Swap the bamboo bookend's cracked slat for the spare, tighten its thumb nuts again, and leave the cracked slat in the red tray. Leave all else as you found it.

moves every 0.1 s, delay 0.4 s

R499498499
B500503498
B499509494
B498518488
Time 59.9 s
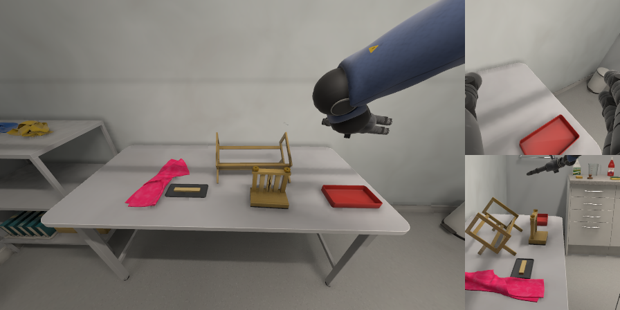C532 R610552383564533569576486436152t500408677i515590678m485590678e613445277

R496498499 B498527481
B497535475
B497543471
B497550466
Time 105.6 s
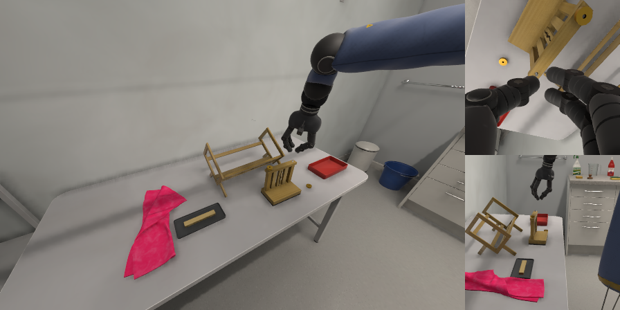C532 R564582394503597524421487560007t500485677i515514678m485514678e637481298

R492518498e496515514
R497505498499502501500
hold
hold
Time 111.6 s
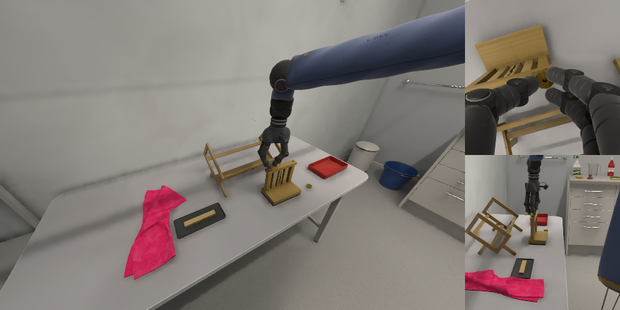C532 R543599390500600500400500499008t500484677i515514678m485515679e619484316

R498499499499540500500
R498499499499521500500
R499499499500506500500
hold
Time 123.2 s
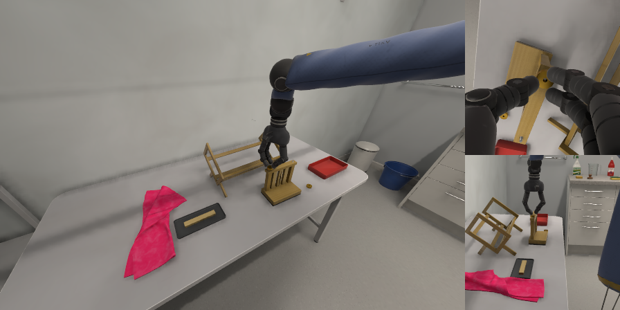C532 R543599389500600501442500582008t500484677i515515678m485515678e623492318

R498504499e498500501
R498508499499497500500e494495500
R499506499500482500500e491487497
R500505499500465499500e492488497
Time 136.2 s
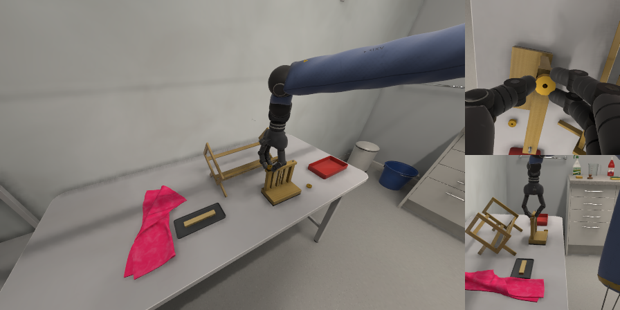C532 R543603389500600500440500580015t500481677i515519678m485519678e622492319

R498498500501452500500e492488496
R498498500500451500500
R497498500500452500500e489487496
R497498500500452500500
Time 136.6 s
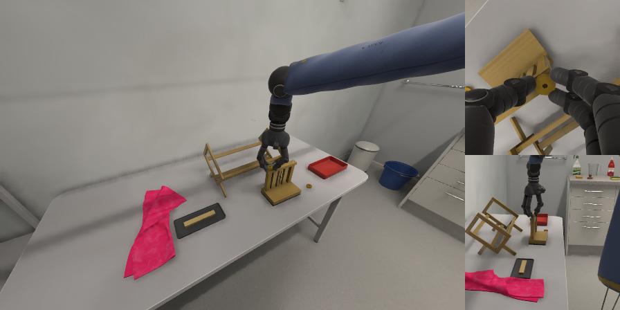C532 R543603390500600499402500519015t500481677i515518678m485519678e619486317

R497498500500451500500
R497498499500452500500e489487496
R497498499501452500500
R497498499501451500500
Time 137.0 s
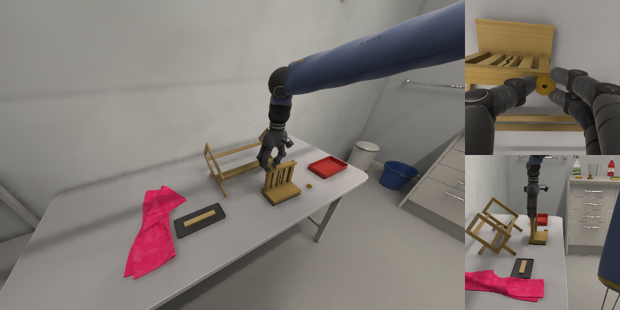C532 R543603390500600500415500448015t500481677i515518678m485519678e614479315

R497498498500450500500e486486495
R497498498500450500500
R497498498500450500500
R498498498500450500500e484486495
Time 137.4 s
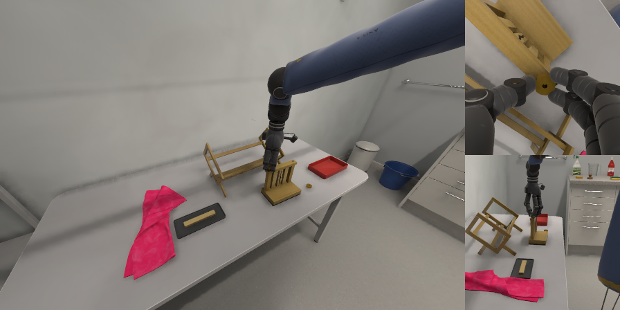C532 R543603391501600500472500404015t500481677i515518678m485519678e609473313

R498498498500449500500
R498498497500449500500
R498498498500450500500e483487494
R499499498500450500500
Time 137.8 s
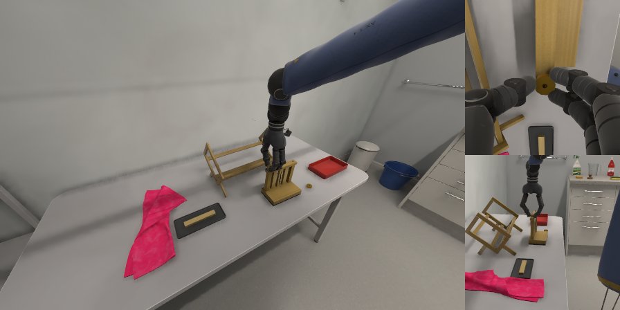C532 R542603391501600500547500412015t500481677i515518678m485519678e603466310

R499499498500450500500
R499495498500463500500
R499488499500484500500e506500498
R499489499e514506501
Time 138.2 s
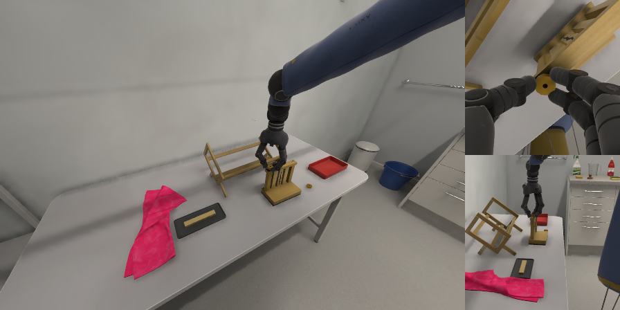C532 R542603390501600500595499470015t500481677i515519678m485519678e594459307

R500495499
hold
hold
R497496498
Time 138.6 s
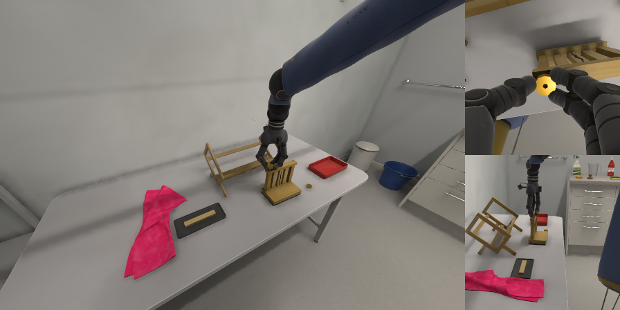C532 R542600390501600500597499523015t500481677i515519678m485519678e591456305

R493484491501503500500e514502497
R487474482502506501500e529506494
R478487469503509501500e530510497
R470509460503513500500
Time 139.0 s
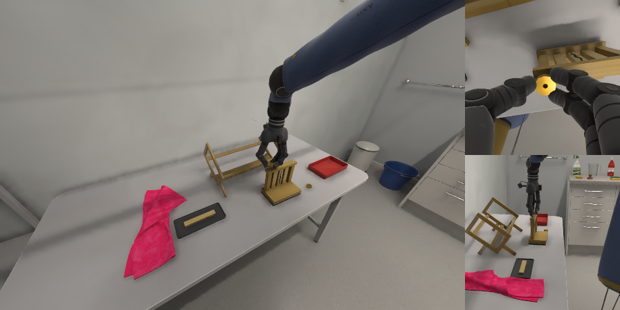C532 R542599390500600500597500522015t500481677i515519678m485519678e593456305

R470530462502515500500
R475544468501516501500
R482554477499516502500e501531529
R488557483497515501500
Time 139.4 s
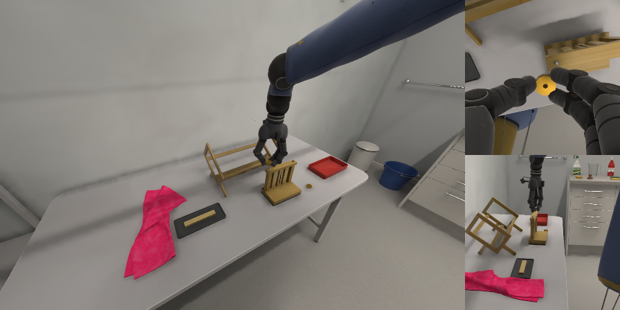C532 R536593382499600503599500514015t500481677i515519678m485519678e602458302

R492556489497514500500
R494554493497512500500
R497543496498508500500e497532525
R498532498499505500500e497523517
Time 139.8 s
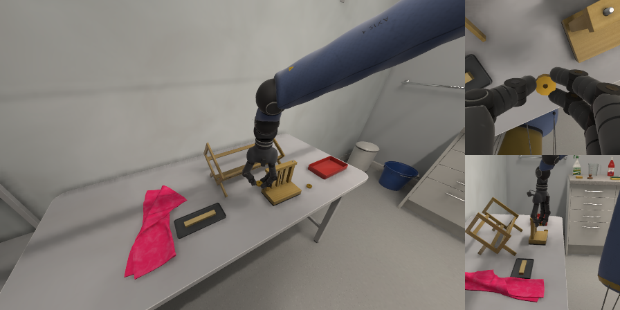C532 R526611369500600505599501490015t500481677i515519678m485519678e603467311

R499520498e499516511
R499513499e501512507
R499508500e501508505
R499505499t500507498i500496499m500496499e501506503
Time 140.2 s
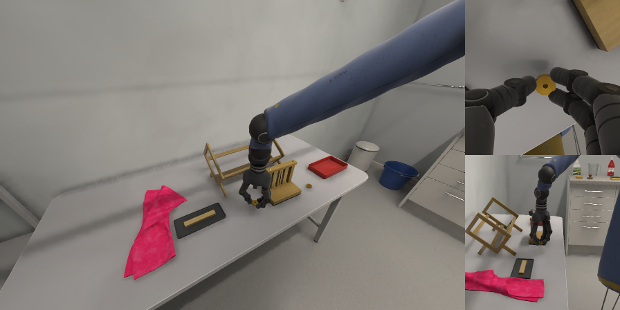C532 R523635365500600500596500472015t500481677i515519678m485519678e601482324

R499501500t500502500i500499500m500498500e501503502
Rt500499500i500501500m500501500e501502501
Rt500497500i500502500m500502500
Rt500496500i500503500m500503500
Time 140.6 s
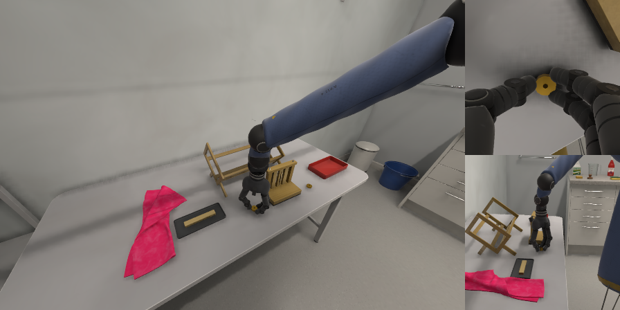C532 R523642365500600500596500471015t500481677i515519678m485519678e600487328

Rt500495500i500504500m500504500
R499500499t500490500i500508500m500508500
Rt500490500i500508500m500508500
Rt500491500i500508500m500508500
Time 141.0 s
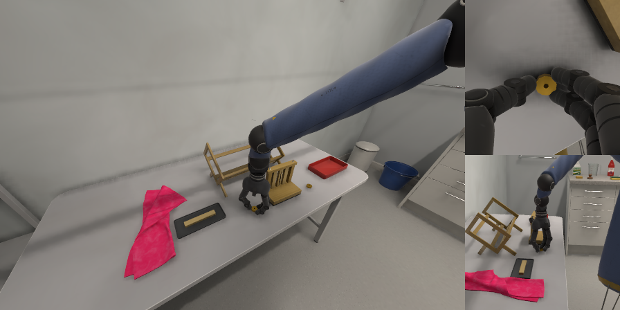C532 R523643365500600500596500471017t500481677i515520678m485521678e600487328

Rm500506500
Rt500499500i500501500m500501500
Rt500503500i500498500m500498500
Rt500506499i500495500m500495500
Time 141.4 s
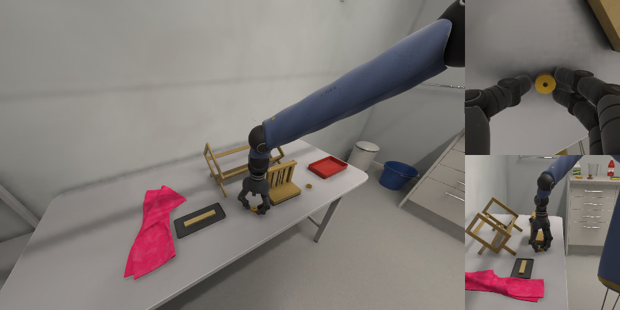C532 R523643365500600500596500471031t500472676i515526678m485526678e600487328

Rt500508498i500494499m500493499
Rt500507498i500495499
R499496500t500505499i500495499m500495499
R499479500502502500500t500496502i500503501m500503501
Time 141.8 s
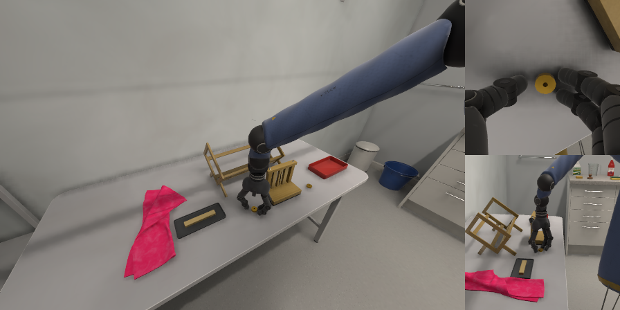C532 R523643365500600500596500471036t500470676i515529677m485529677e600487328

R500460500504505501500t500492502i500506501m500506501
R503447500507509501500e515469472
R506442504509513502500i500504501m500504501e517466467
R510443509510517503500e521470465
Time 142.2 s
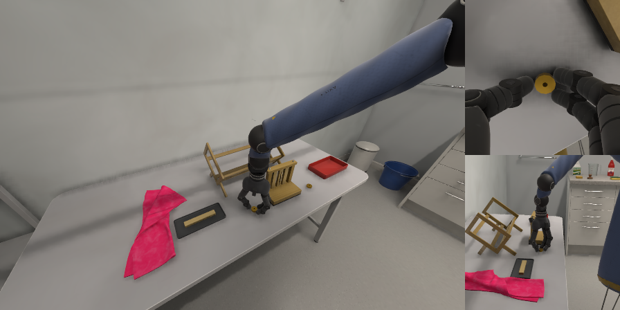C532 R523641365500600500595500470022t500478674i515523677m485523677e600487328

R515445514509519503500
R522450520506520503500
R527455526502520504500
R532463532497520504500e517496485
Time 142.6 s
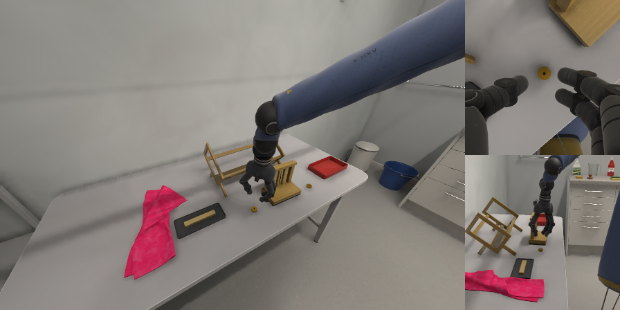C532 R526619367499599512589507456036t500470676i515529678m485529678e606474316

R537471537494520502500e508500495
R539482540491519501500e500507507
R539494539489517500500e494512516
R533508533490514500500e490516522
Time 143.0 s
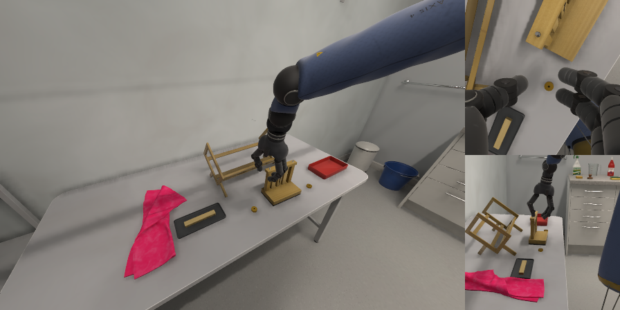C532 R536598377498598520571515431037t500470676i515529678m485529678e617466302

R523518523492510499500
R512513512496505498500
R502504503
R498498498501500499500
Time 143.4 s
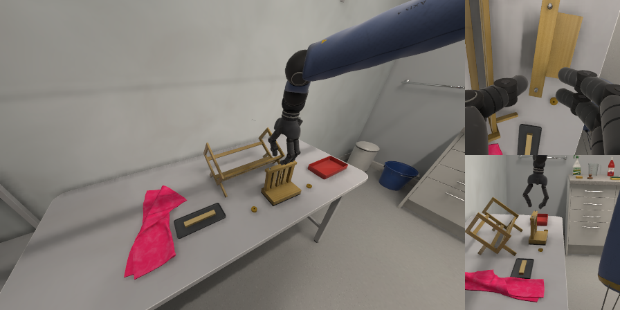C532 R554592394499600505549505413037t500470676i515529678m485529678e618468303

hold
R499501500
R499511500
R499520499
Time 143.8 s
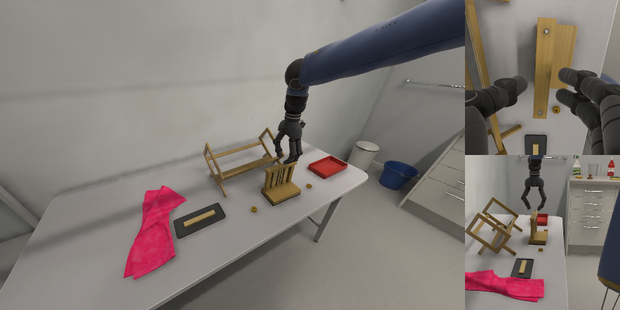C532 R559597398500600499543499410037t500470676i515529678m485529678e615472309

R499520499
R499514499
R498508499501500500500
R498505498
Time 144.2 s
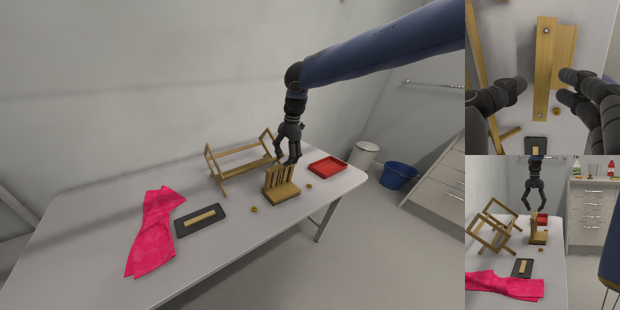C532 R559600398500600500543500410037t500470676i515529678m485529678e615473310

R499502499
hold
Rt500503501i500495500m500495500
Rt500511501i500488500m500488500
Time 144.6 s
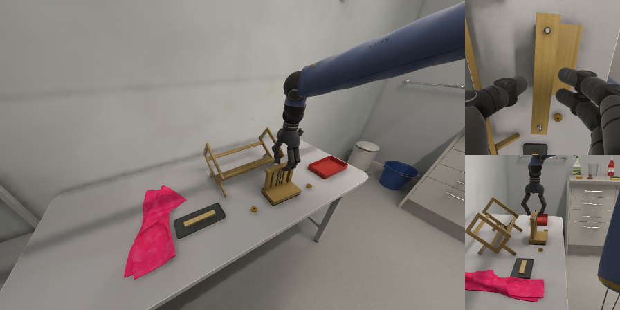C532 R559606398500600500543500410037t500470676i515529678m485529678e616477312

Rt500512500i500487500m500487500
Rt500512500i500488500m500488500
Rt500503498i500498498m500499498
Rt500507496i500495497m500496497
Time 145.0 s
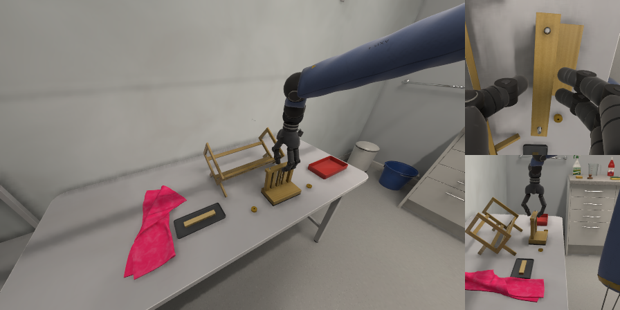C532 R559607398500600500543500410033t500471677i515527678m485527678e617478312

Rt500512493i500492495m500492495
Rt500511495m500492497
Rt500512496i500490497m500490497
hold
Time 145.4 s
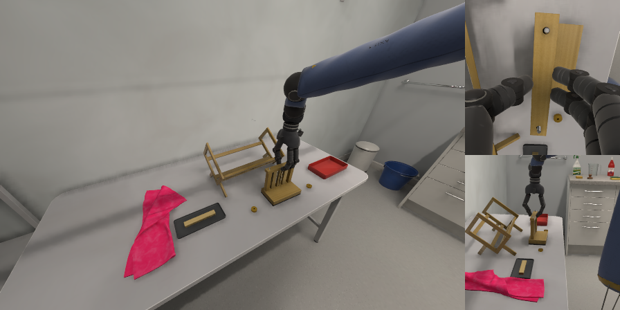C532 R559607398500600500543500410022t500476678i515521679m485521679e617478312

hold
R499491499
R499483499
R499480499
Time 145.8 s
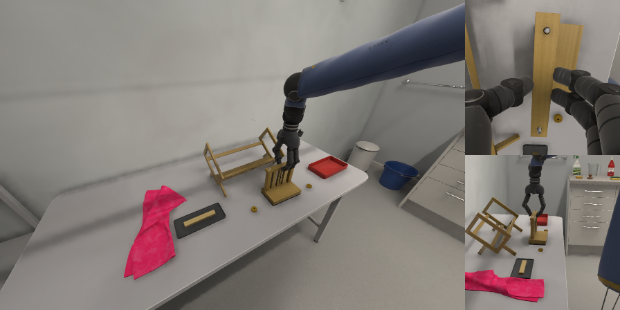C532 R559607398500600500543500410021t500478676i515521678m485521678e617478312

R498481499
R498488499
hold
R499499500
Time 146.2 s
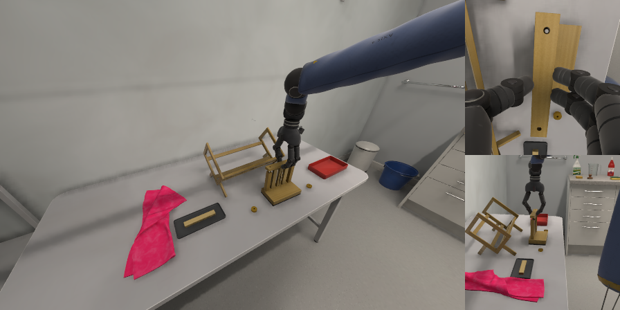C532 R559603398500600500543500410021t500478676i515521678m485521678e617476311

hold
R497497497
R490487487504500500500e507492488
R482478475510500501500e517486475
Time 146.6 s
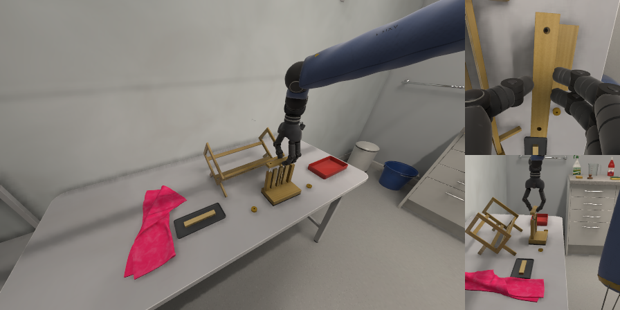C532 R559599398500600500543500410021t500478676i515521678m485521678e616474309

R472481462514500502500e525487470
R465492452516500502500e524492473
R462503450516500502500e517495481
R462510451514500502500e507496490
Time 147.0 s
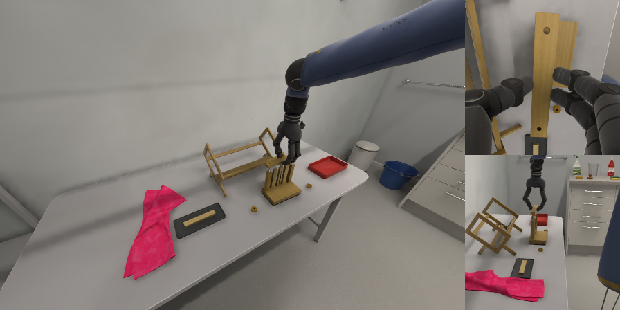C532 R556596394500600505543504410021t500478676i515521678m485521678e617472307

R463516453510500502500e496498502
R464523454e486500512
R467530459497500500500e478505522
R470537463492500499500e475512530
